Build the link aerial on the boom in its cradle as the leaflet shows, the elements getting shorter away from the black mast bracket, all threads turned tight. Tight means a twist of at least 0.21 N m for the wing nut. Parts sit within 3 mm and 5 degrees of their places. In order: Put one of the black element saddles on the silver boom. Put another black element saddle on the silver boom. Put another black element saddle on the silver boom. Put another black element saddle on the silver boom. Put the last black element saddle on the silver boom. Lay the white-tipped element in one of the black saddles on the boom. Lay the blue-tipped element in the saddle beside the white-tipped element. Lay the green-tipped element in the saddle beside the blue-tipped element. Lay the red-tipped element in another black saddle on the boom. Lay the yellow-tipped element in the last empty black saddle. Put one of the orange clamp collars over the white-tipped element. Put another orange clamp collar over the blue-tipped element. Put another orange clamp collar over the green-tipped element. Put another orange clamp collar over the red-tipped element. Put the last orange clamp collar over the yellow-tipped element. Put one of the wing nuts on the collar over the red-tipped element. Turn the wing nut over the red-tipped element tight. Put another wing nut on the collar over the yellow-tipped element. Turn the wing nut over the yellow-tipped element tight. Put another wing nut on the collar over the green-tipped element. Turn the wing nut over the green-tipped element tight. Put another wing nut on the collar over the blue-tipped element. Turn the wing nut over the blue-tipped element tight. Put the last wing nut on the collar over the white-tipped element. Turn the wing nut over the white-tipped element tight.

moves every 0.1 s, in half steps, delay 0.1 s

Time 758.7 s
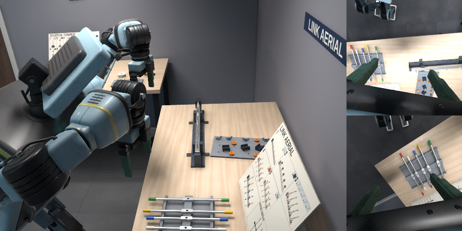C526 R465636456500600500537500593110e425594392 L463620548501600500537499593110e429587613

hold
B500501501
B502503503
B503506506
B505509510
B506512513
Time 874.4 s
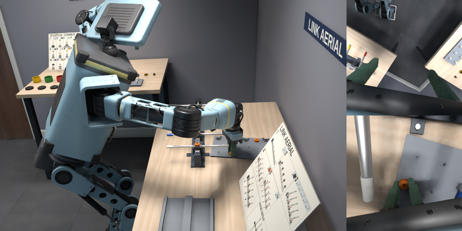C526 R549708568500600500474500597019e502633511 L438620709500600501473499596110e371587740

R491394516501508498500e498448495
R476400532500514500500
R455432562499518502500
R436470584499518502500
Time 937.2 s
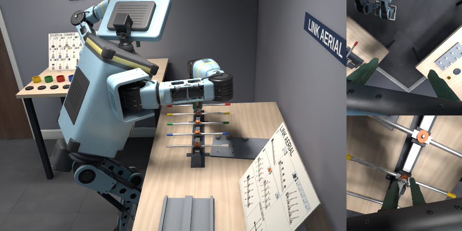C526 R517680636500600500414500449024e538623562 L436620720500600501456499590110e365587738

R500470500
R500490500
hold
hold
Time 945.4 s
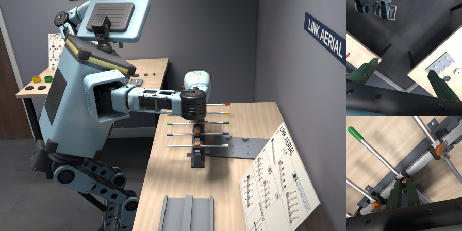C526 R515687611500600500569500573013e509629535 L412620721500600501456499590110e341587740

hold
hold
hold
R500502500500500500510
hold
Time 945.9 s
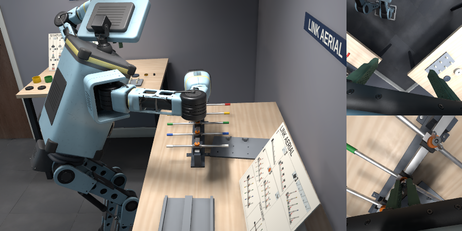C526 R515687611500600500575500567013e509630535 L412620721500600501456499590110e341587740

hold
hold
R500490500
R500476500
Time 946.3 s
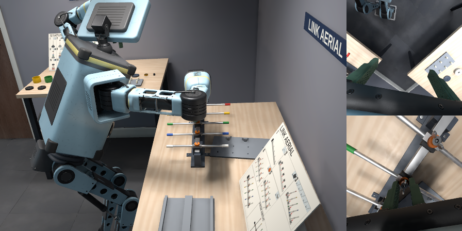C526 R515687611500600500575500567023e509629535 L412620721500600501456499590110e341587740

R500468500
R500470500
R512480504500500500477
R533494511e505492516
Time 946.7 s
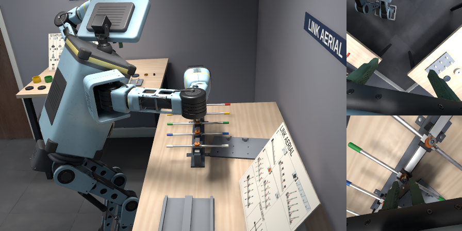C526 R515680611500600500574500567020e509627535 L412620721500600501456499590110e341587740

R535512512e506498519
R518526505
R504526488500486500500
R498512465500462500500
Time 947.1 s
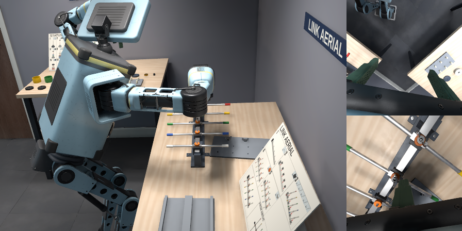C526 R521684613500600500574500568000e510628536 L412620722500600501456499590110e341587740

R484502457500448500500
R464500465500442500500
R451502485500442500500
R449500514500442500500e503494506
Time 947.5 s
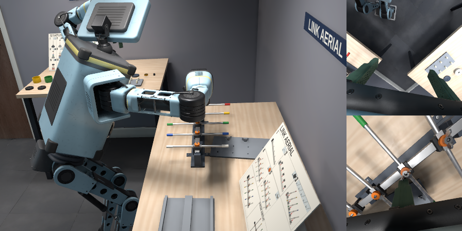C526 R516684605500600500542500591000e507629529 L412620721500600501456499590110e341587740

R462500536499442502500
R485500553499442502500
R512500554500442500500
R538500543503442499500
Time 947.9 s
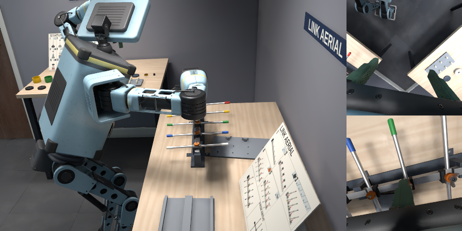C526 R510685613500600499499501600000e510628538 L412620721500600501456499590110e341587740

R552500517502442501500
R554500488500442500500e498494495
R541502463501442498500e491492470
R518500446501442498500
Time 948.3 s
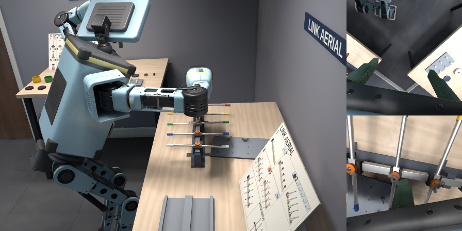C526 R520685615500600499456500590000e510628538 L412620722500600501456499590110e341587740

R491500445500442500500
R465500460500440500500
R450500482500440500500
R445500509500442500500
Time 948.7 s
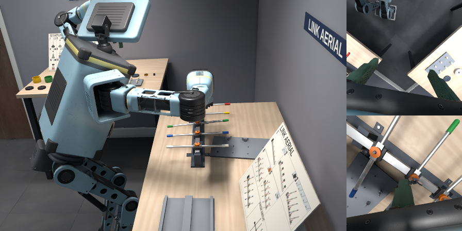C526 R516685605500600500422500562000e507628529 L412620721500600501456499590110e341587740

R457502533499442502500e513496534
R479502552499442502500e519494549
R509500555500442500500
R533500545502442501500
